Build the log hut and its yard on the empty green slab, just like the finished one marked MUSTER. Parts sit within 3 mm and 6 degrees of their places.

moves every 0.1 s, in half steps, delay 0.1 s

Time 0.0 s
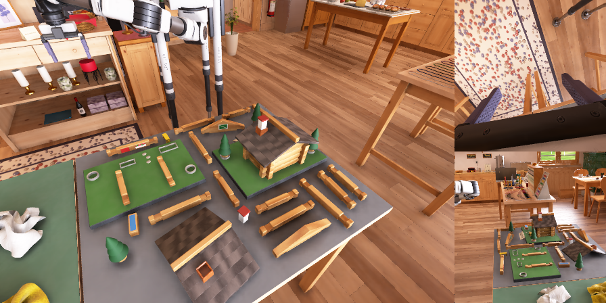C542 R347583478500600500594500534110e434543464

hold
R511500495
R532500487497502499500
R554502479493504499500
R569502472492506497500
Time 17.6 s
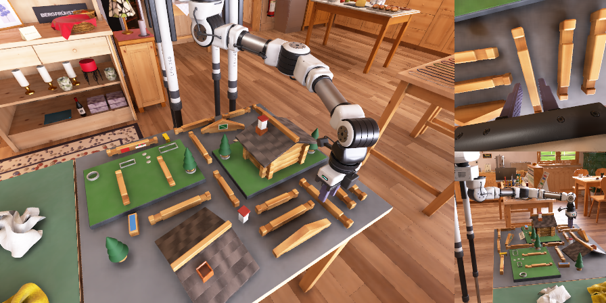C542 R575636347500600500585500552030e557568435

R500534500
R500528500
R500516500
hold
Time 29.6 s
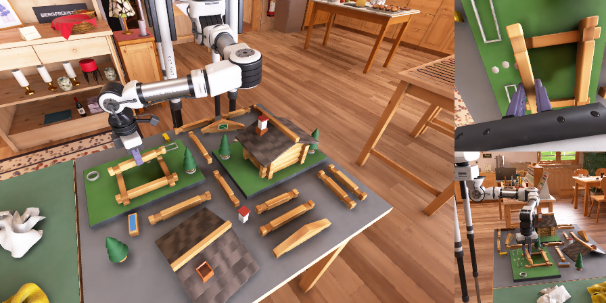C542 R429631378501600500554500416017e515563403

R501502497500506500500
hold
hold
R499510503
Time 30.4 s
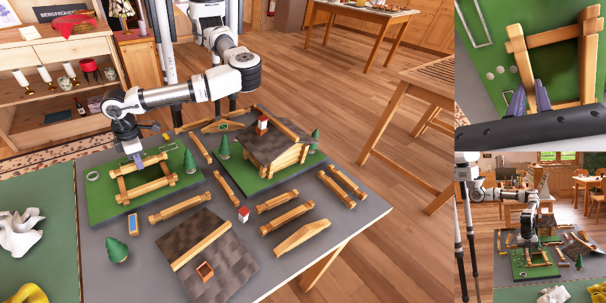C542 R429636378501600500549500413017e515566403

R500514500498500501513
R500508500
hold
hold
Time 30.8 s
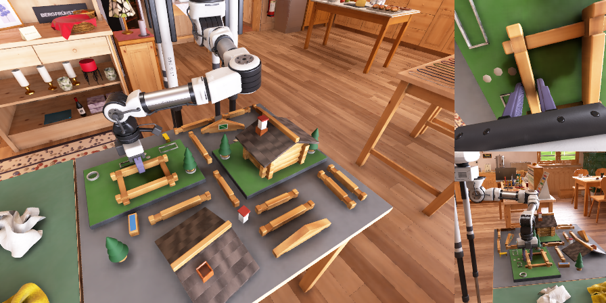C542 R429638378500600499549499413030e515568403

hold
hold
R500468500
R503440496
R518440487500488500500
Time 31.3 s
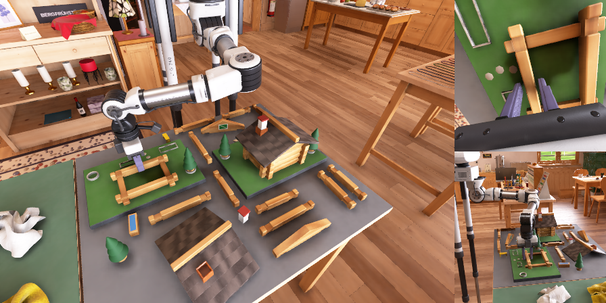C542 R429634378500600499549499413030e515566403

R537456472502474499500
R560476454502458499500
R579490443500446500500
R588496443500440500500
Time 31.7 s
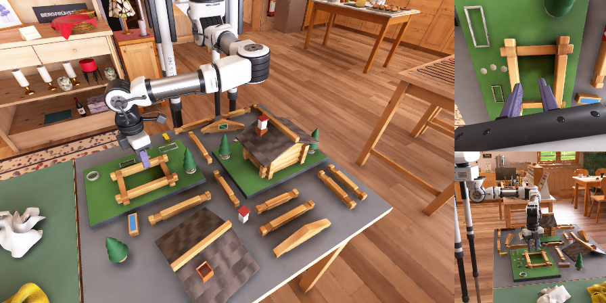C542 R439626371501600500568499427030e520561405

R593498448500438500500e553508528
R596500455500436500500
R600504464500436500500
R603508474500436500500
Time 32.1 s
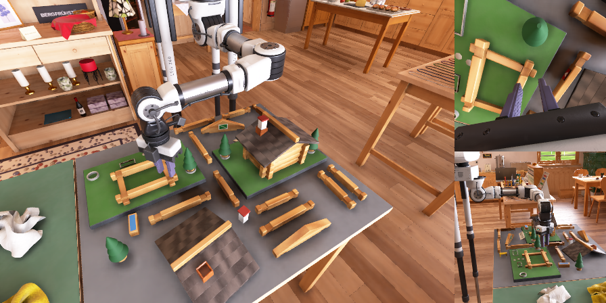C542 R460625360500600500594500466030e532562411

R602512483500438500500
R601518495500440500500
R600526502500442500500
R594528507500446500500
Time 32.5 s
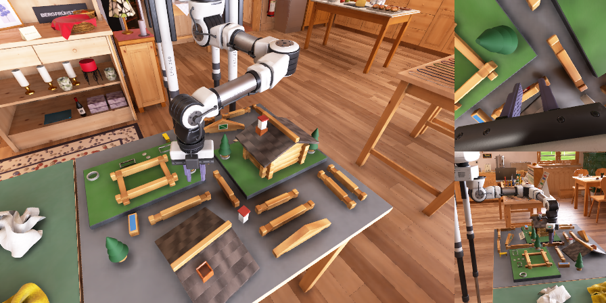C542 R482629358500600500599500512030e544563420

R586528509500452500500
R568522508500462500500
R549516506499472498500e521512526
R526508503499484498500
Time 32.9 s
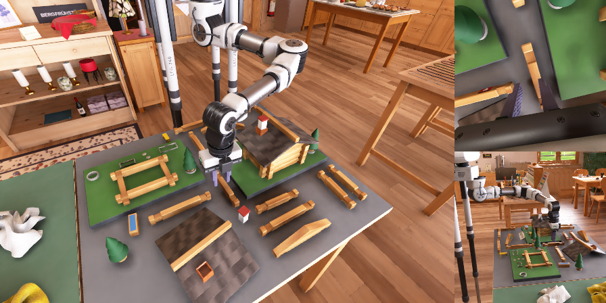C542 R499634359500600500590500544030e553565430

hold
hold
hold
R500518500
R502536499502502499500
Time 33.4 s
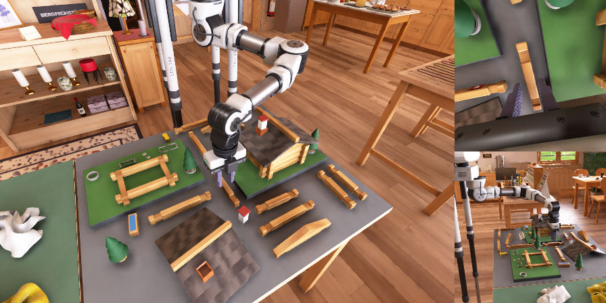C542 R501635360500600499588500548030e554567431

R502540499
R500530500
R500516500
hold
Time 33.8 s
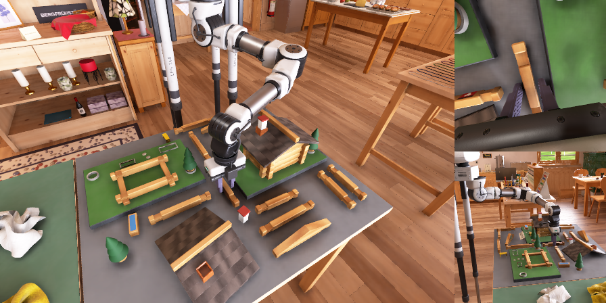C542 R501642359501600500588499547030e554570431

hold
R500500500500500500470
hold
hold
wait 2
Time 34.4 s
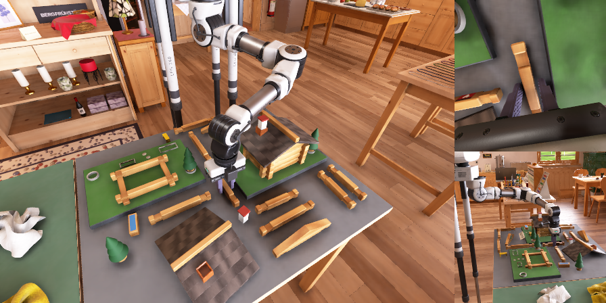C542 R501643359501600500588499547026e554570431

hold
hold
hold
R500470500
R497442499
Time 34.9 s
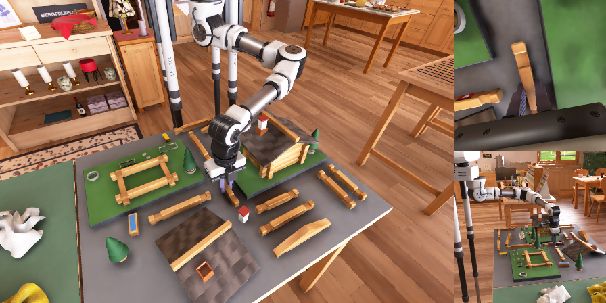C542 R501642359501600501588499547017e554570431

R481434493
R465438486
R448432478
R438422476500498500500
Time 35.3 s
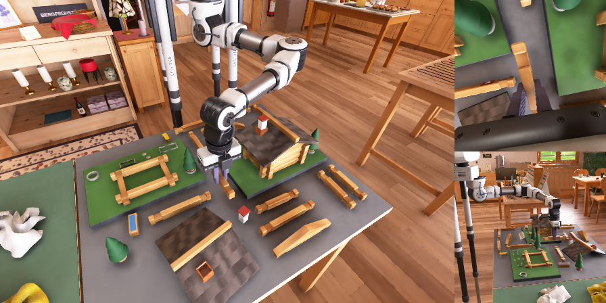C542 R496628357501600500588499547017e552563428

R428424474
R419438474
R409472476
R400504478e433508450
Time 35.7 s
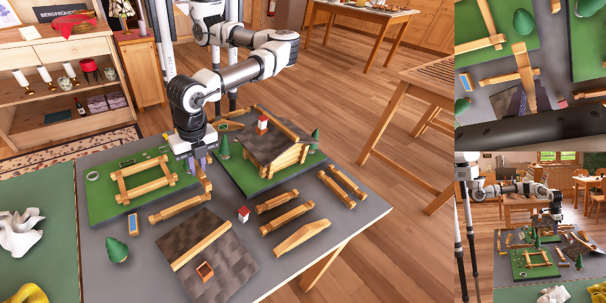C542 R479613352501600500588499548017e542555419

R392522486e429520451
R391526493
R393526503
R393530512
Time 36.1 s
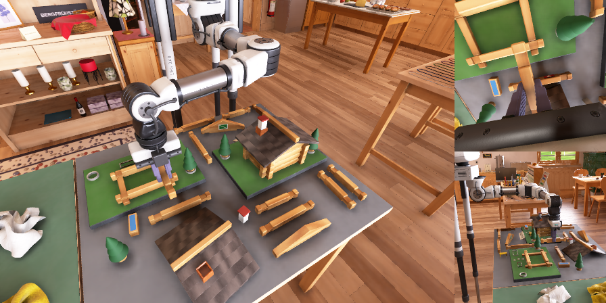C542 R456618349501600501588499548017e527558408

R394530518
R397530526
R406528530
R414526529
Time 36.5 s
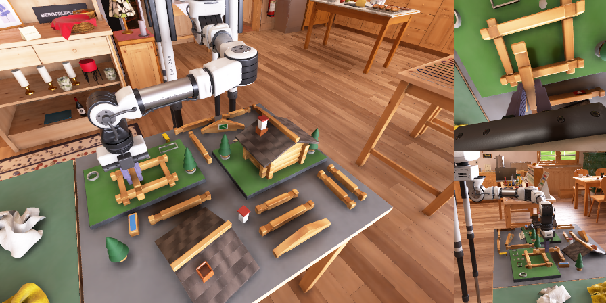C542 R434624354501600500588499548017e511561401

R432522525
R451518518
R476508509
R493502503
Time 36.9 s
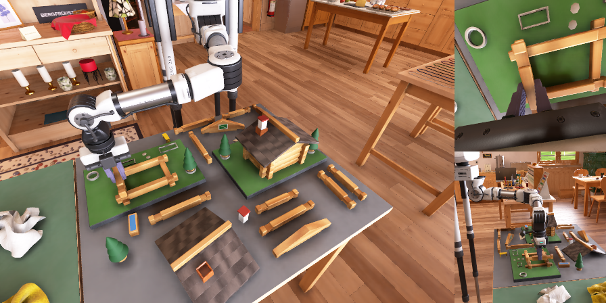C542 R420629358501600500588499548017e501563399

hold
R500500500500498500500
hold
hold
R500510500
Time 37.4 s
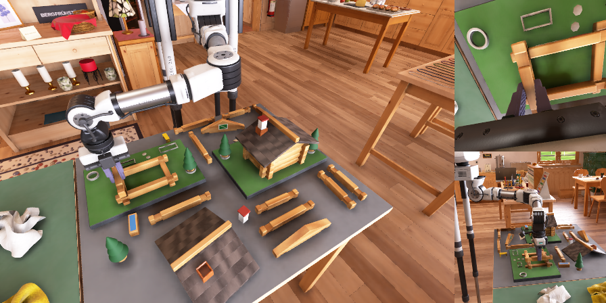C542 R420629358501600500587499549017e500564399

R501520502
R499524503
R498520501
R500516500
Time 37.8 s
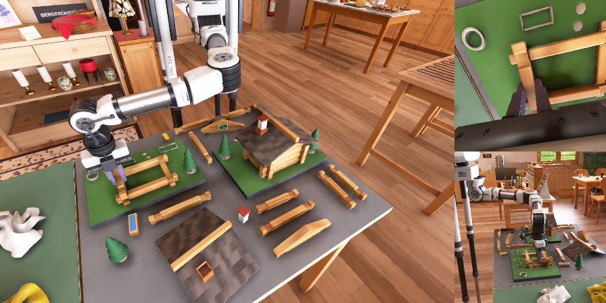C542 R420632359501600500587499549017e500565399

R502514499500500500513
hold
R500502500
hold
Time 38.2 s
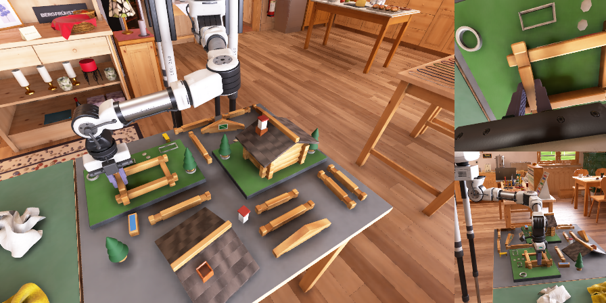C542 R420635358501600500587499549017e500567399

hold
hold
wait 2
R500470500
R501440497
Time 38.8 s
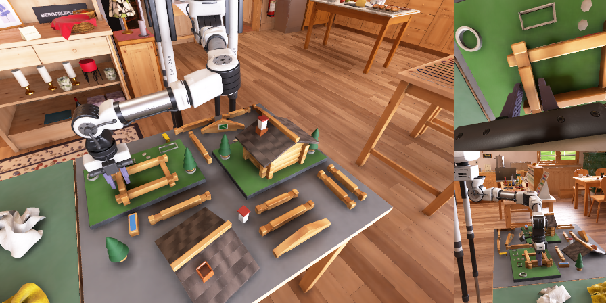C542 R420635359501600500587499549030e500567399

R509438482500502500500
R520454462500506500505
R535476437500510500500
R543492422500510500500
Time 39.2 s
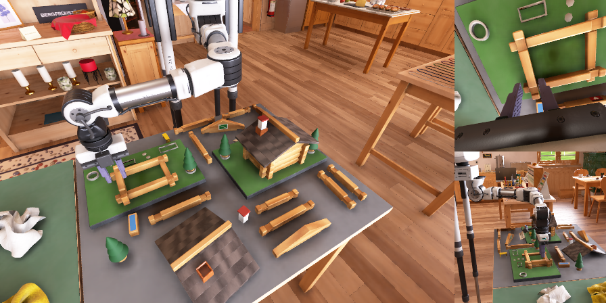C542 R423623353500600500589500546030e500561399

R549506415500510500500
R545518417498512501500
R539540431497510499500
R531556448497508499500
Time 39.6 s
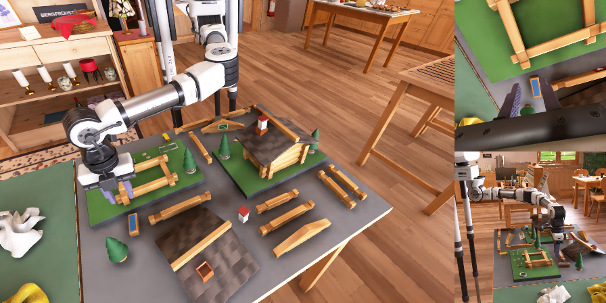C542 R433625335500600500592500539035e498561398

R521554464
R514540474500504500500
R508522485
hold
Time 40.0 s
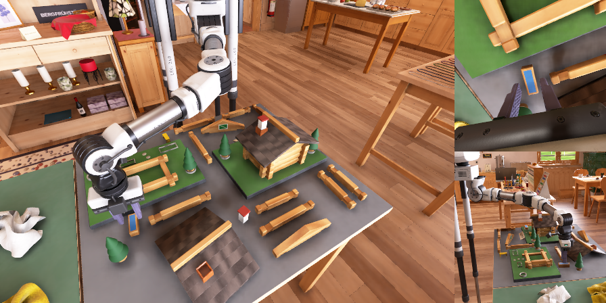C542 R437635328500600501594500535035e494566398

hold
hold
R498514501
R498528501
R501532502
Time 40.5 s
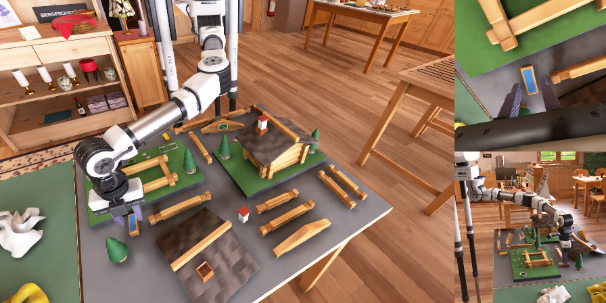C542 R437637328500600500594500535035e493567398

R501524502
R500512500
hold
hold
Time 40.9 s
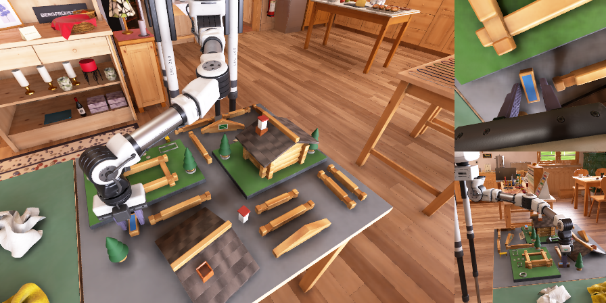C542 R437642328500600500594500535035e492570398

R500500500500500500465
hold
hold
hold
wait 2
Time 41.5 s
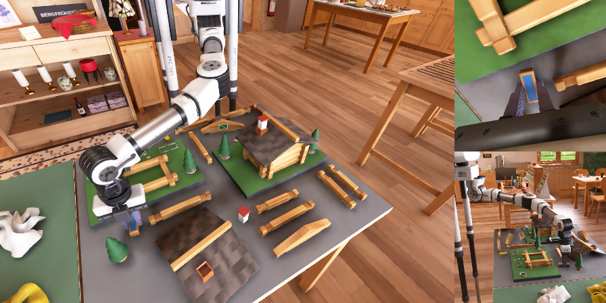C542 R437642328500600500594500535022e492570398

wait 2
R500472500
R501442502500498500500
R501432513500492500500
R503440530500482500500e539476504
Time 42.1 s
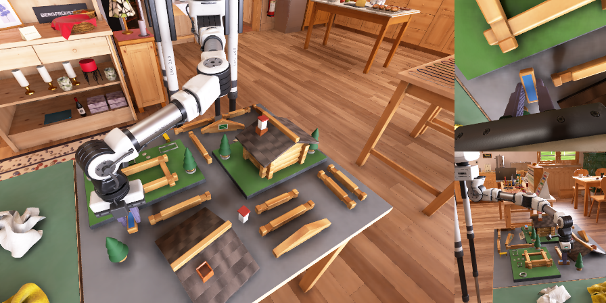C542 R437636328500600500593500536022e494567398

R507444548500470500500
R509448566500458500500
R510464584503446501500
R512484596503438501500
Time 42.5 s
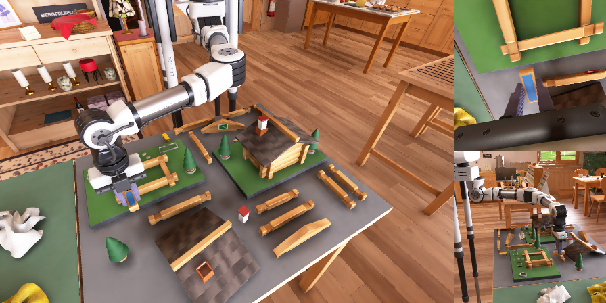C542 R439623338500600499584500555022e505561399

R513498600503436501500
R512504602503436501500
R512506602503436501500
R512506602503436501500
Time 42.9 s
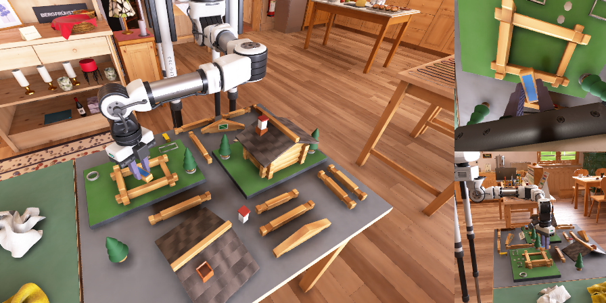C542 R442621362500600499545501589022e522559405

R511508601503434501500
R511510601502434499500
R513512600502436499500
R513514600502438499500e532526521
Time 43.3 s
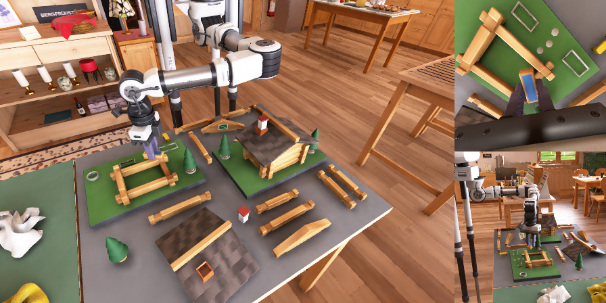C542 R444623380500600499504501600022e529559409

R512524592503442501500e526534519
R509534577503450501500
R506536557502464499500
R504528538500476500500
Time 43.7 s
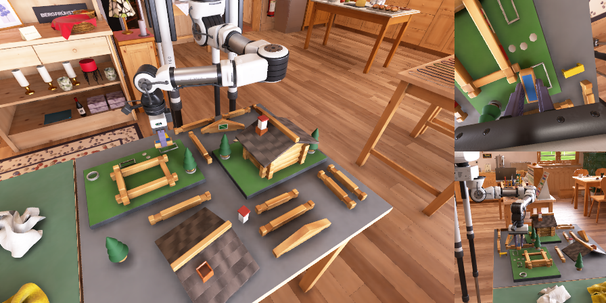C542 R447628400500600500462500592022e535564413

R503518521500486500500
hold
hold
hold
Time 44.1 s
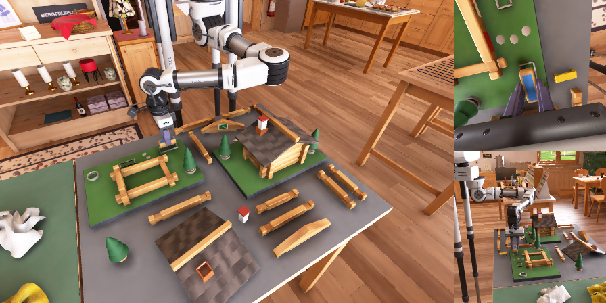C542 R447632405501600500451501587022e536567414

R497512499
R497526499
R500526500
R501520502500500500513
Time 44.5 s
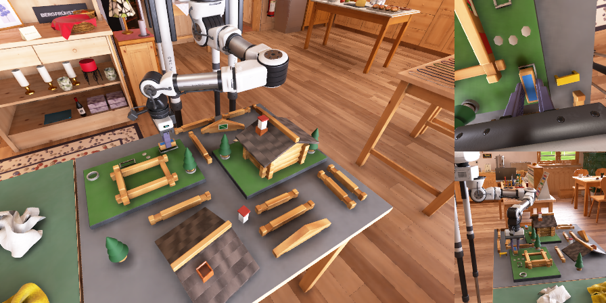C542 R447636405501600500451501587022e536568414

R500510500
hold
hold
hold
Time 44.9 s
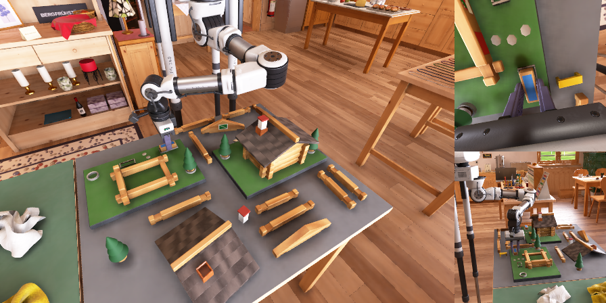C542 R447637405501600500451501587035e536569414

hold
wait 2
R500478500
R504454498
R517446490
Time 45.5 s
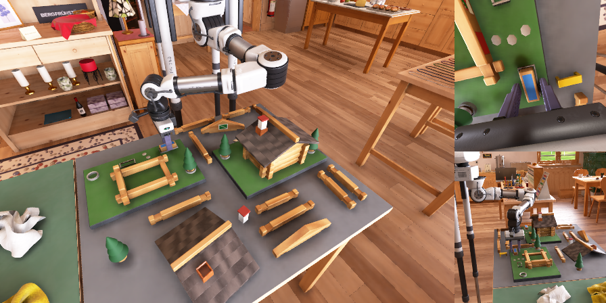C542 R447634405501600500451501587035e536567414

R534448478500502500495
R550442466
R560432459
R565428459
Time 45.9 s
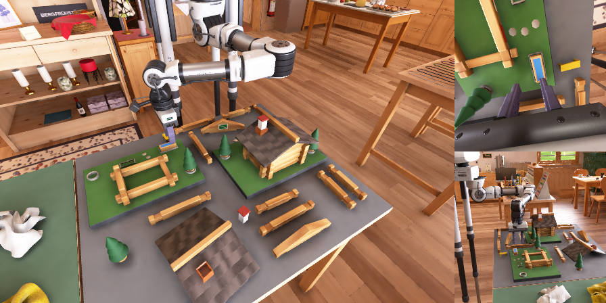C542 R454623400501600500452501588035e542561418

R567430458500502500500e541472541
R573446453e539486541
R579466448
R585484445
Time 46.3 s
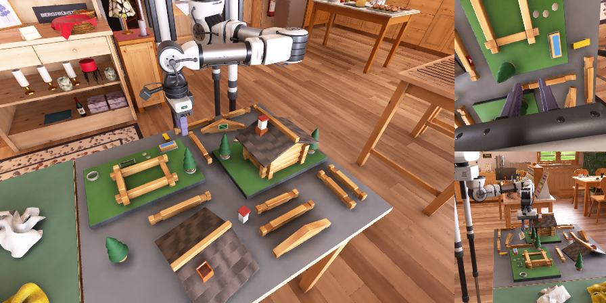C542 R469609391500600500453500588030e551555427

R588496443499502498500
R590500443
R590502443500502500500
R590504443
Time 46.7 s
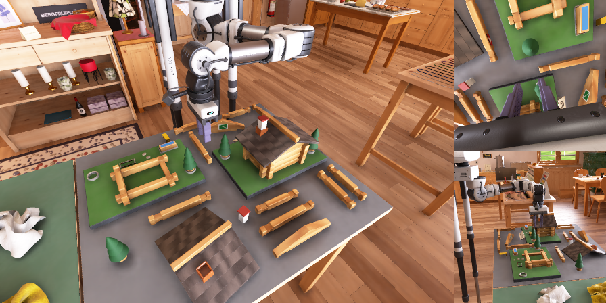C542 R488607379500600500454500589030e558554435

R590506443
R590506443499502498500
R590506443
R590506443
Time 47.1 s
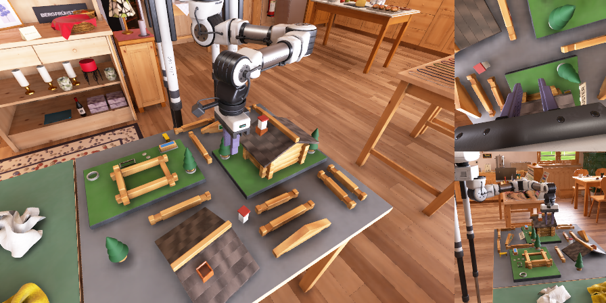C542 R507608367500600501455499589030e560555439

R590508443497502499500
R590510443
R587516444
R566544456
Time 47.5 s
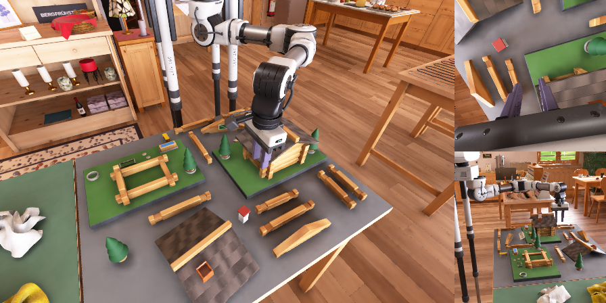C542 R527609355500600500456500590030e560556438

R543574469499502498500
R528588480e492552493
R520586486e493550494
R510572493
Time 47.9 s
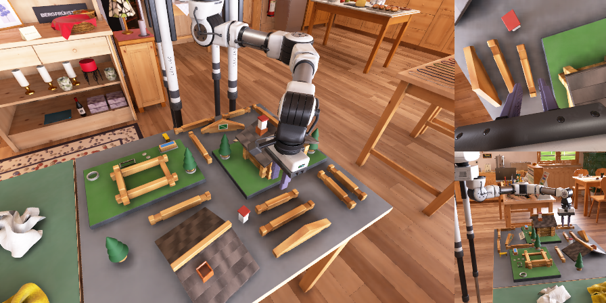C542 R539623348500600500457500590030e558563435

R503552496
R499528498
R500510500
hold
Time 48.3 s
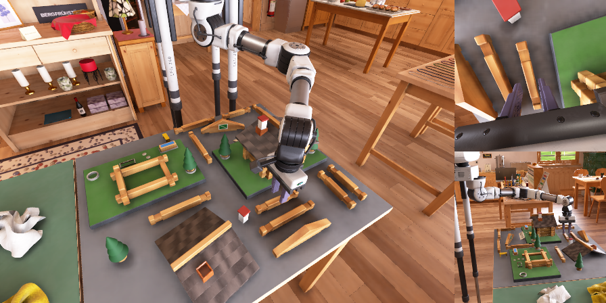C542 R540635347500600500457500590030e557569435

hold
R500518500
R498536501
R498540501
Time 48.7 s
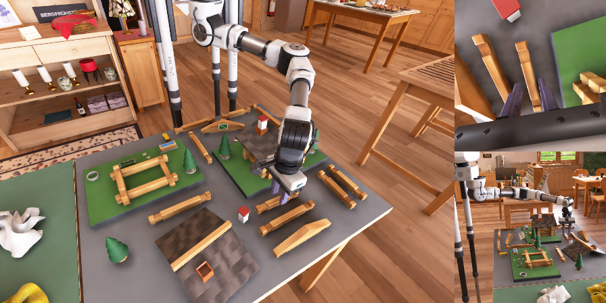C542 R540637347500600500457500590030e557570435

R501530502
R501516502
hold
R500500500
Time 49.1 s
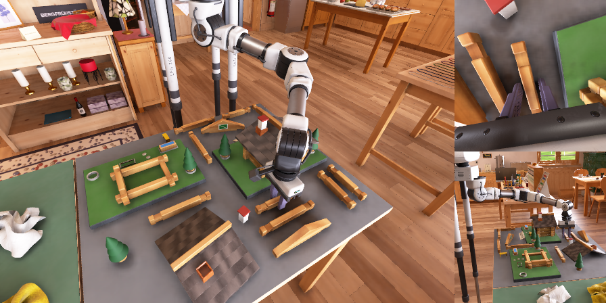C542 R540643347500600500457500590030e556573435

R500500500500500500470
hold
hold
hold
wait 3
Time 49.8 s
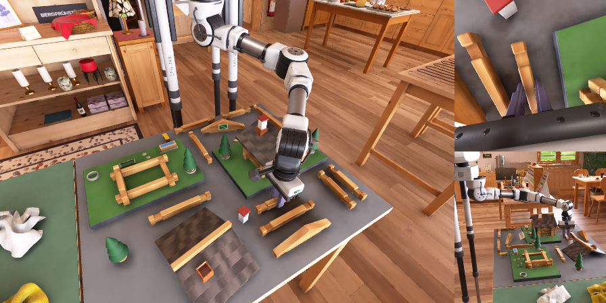C542 R540643347500600500457500590017e556573435

hold
R500460500
R499424498500502500500
R487420495500506500500
R470438492502512499500
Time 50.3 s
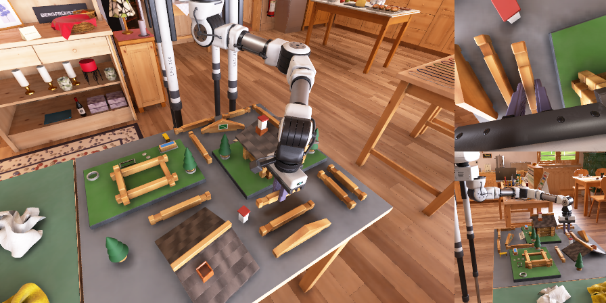C542 R540632347500600500458500591017e557569435

R437460483502524499500
R409478476500536500500
R393488475500542500500
R391492478501544502500
